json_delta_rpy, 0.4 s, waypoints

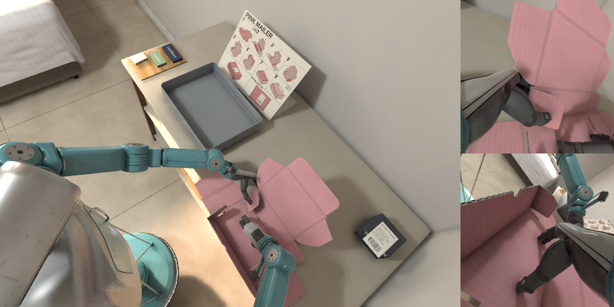R 524 -229 815, 16 1 -99, 7 100 2, 96, tips 15 -11 122, 21 106 124, 4 106 125. L 620 -132 837, -20 -89 -42, -95 8 30, 35, tips 16 -16 124, 21 -65 125, 4 -67 125. Base. Camera 304 -245 1767, 34 31 -89, 79 -60 9

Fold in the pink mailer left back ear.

{"right": {"position": {"x": -3.2, "y": -2.4, "z": -12.8}, "rotation": {"roll": -1.0, "pitch": 0.9, "yaw": 0.2}, "grip": 0.91, "thumb": {"thumb_x": 3.0, "thumb_y": 4.1, "thumb_z": 1.0}, "index": {"index_x": -0.1, "index_y": 0.3, "index_z": 0.8}, "middle": {"middle_x": 1.0, "middle_y": -8.2, "middle_z": 1.9}}, "left": {"position": {"x": -0.9, "y": 0.3, "z": -3.2}, "rotation": {"roll": -0.5, "pitch": 2.2, "yaw": 0.0}, "grip": 0.22, "thumb": {"thumb_x": 0.0, "thumb_y": -10.4, "thumb_z": -1.2}, "index": {"index_x": 0.1, "index_y": 5.5, "index_z": -1.0}, "middle": {"middle_x": 0.0, "middle_y": 3.8, "middle_z": -0.4}}, "base": {"forward": -0.1, "left": 0.0, "turn_left": 0.0}}
